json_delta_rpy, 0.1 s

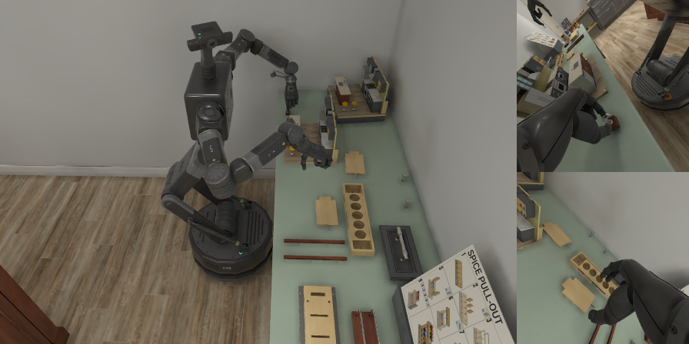R 440 -328 1073, 1 0 -100, 98 18 1, 67, tips 15 6 124, 24 88 125, 6 88 125, -10 40 66, -21 39 60. L 345 407 842, 0 -5 -100, -1 100 -5, 5, tips 15 -32 124, 16 -62 126, 6 -43 75, -10 -40 66, -21 -39 60. Base. Camera 305 -1452 2124, -6 72 -69, 100 5 -3

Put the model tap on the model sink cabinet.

{"left": {"position": {"x": -0.4, "y": 0.1, "z": 0.1}, "rotation": {"roll": 0.3, "pitch": -0.2, "yaw": 0.0}, "grip": 0.00, "index": {"index_x": 1.0, "index_y": 2.0, "index_z": 0.0}}}
